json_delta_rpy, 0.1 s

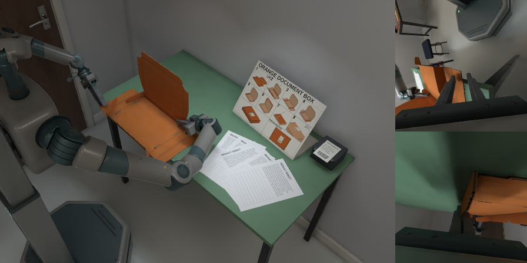R 675 -123 827, -1 87 -49, -100 0 2, 3. L 475 263 808, -1 -71 -71, 1 71 -71, 36. Base. Camera -206 -1146 2223, 47 48 -74, 72 -70 1

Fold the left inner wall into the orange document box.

{"right": {"position": {"x": 0.2, "y": -0.3, "z": -0.2}, "grip": 0.00}, "left": {"position": {"x": -0.1, "y": -3.1, "z": 7.7}}}
